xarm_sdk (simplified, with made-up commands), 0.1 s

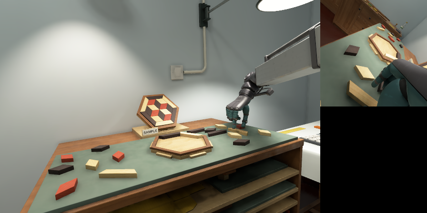R 622 -369 878, 1 5 -100, 19 98 5, 23, tips 15 19 122, 16 76 123, 7 36 87, -8 31 79, -18 32 70. Base. Camera 223 323 1077, 82 -56 -13, -57 -82 -6
arm.set_servo_cartesian([622.3, -368.9, 878.4, 176.9, -0.2, 169.3])
arm.set_gripper_position(206)
arm.move_thumb(15.1, 18.7, 122.0)
arm.move_index(15.6, 76.0, 123.3)
arm.move_middle(6.5, 36.4, 86.7)
arm.move_ring(-8.4, 31.4, 78.6)
arm.move_little(-18.1, 32.5, 70.3)
base.move(0.0, 0.0, 0.0)

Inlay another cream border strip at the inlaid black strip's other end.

arm.set_servo_cartesian([622.6, -368.7, 874.4, 176.9, -0.2, 169.3])
arm.set_gripper_position(195)
arm.move_thumb(15.2, 20.7, 122.0)
arm.move_index(15.5, 72.0, 123.3)
arm.move_middle(6.5, 36.4, 85.9)
arm.move_ring(-8.4, 31.3, 78.2)
arm.move_little(-17.8, 32.9, 70.4)
base.move(0.2, 0.2, 0.0)
